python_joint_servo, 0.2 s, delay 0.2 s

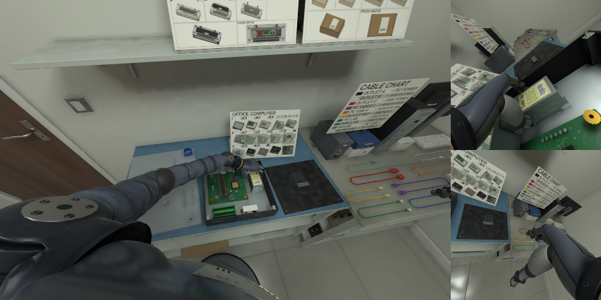R joints 82 101 -73 129 -101 64 -149, 410 -410 434, 0 0 -100, 100 0 0, 96, tips 15 -12 123, 21 106 124, 4 106 125, -13 107 122, -28 104 102. L joints 37 20 -59 59 90 -31 -59, 583 39 63, 13 -23 -97, -47 84 -26, 59, tips 15 -9 125, 24 -83 125, 6 -82 125, -10 -43 56, -22 -42 51. Torso joints 880. Base. Camera 122 28 788, 60 24 -76, 37 -93 0
right.servo_j([1.440, 1.771, -1.279, 2.251, -1.768, 1.116, -2.594])
right.gripper.move(0.096)
right.move_thumb(0.015, -0.012, 0.123)
right.move_index(0.021, 0.106, 0.124)
right.move_middle(0.004, 0.106, 0.125)
right.move_ring(-0.013, 0.107, 0.122)
right.move_little(-0.028, 0.104, 0.102)
left.servo_j([0.650, 0.352, -1.026, 1.031, 1.565, -0.543, -1.034])
left.gripper.move(0.059)
left.move_thumb(0.015, -0.009, 0.125)
left.move_index(0.024, -0.083, 0.125)
left.move_middle(0.006, -0.082, 0.125)
left.move_ring(-0.010, -0.043, 0.056)
left.move_little(-0.022, -0.042, 0.051)
torso.move(0.880)
base.move(0.000, 0.000, 0.000)

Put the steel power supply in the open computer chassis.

right.servo_j([1.440, 1.772, -1.279, 2.250, -1.767, 1.116, -2.596])
left.servo_j([0.652, 0.361, -1.030, 1.044, 1.557, -0.545, -1.018])
left.gripper.move(0.069)
left.move_thumb(0.015, -0.006, 0.125)
left.move_index(0.024, -0.087, 0.125)
left.move_middle(0.006, -0.092, 0.125)
left.move_ring(-0.010, -0.040, 0.061)
left.move_little(-0.022, -0.040, 0.055)
